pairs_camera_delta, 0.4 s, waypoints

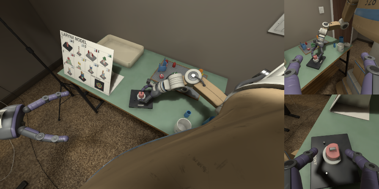R -1 1 703, -69 25 68, 23 -82 53, 60, tips 0 -39 146, 0 38 146. L -235 59 347, 92 -9 39, 29 83 -48, 126, tips 0 75 146, 0 -74 147. Base. Camera 666, 0 -54 -84

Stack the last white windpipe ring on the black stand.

R: position x=+58 y=-26 z=-12 rotation rx=-0.5 ry=+2.5 rz=+1.8 grip=+4 thumb thumb_x=+0 thumb_y=-2 thumb_z=+0 index index_x=+0 index_y=+2 index_z=+0 | L: position x=+0 y=+0 z=+0 rotation rx=+0.1 ry=+0.0 rz=+0.0 | base forward=+0 left=+0 turn_left=+0.0
